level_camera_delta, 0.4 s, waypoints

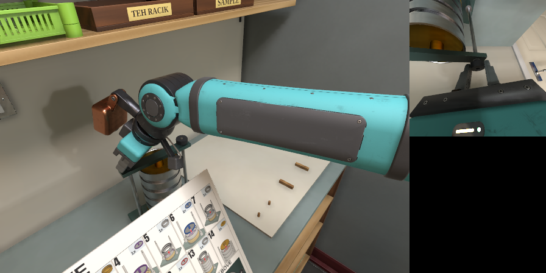R -192 349 424, -57 79 23, -38 0 -92, 30. Base. Camera 1407, -2 56 83, 100 3 0

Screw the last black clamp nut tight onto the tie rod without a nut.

R499501498500571500490 B500500500
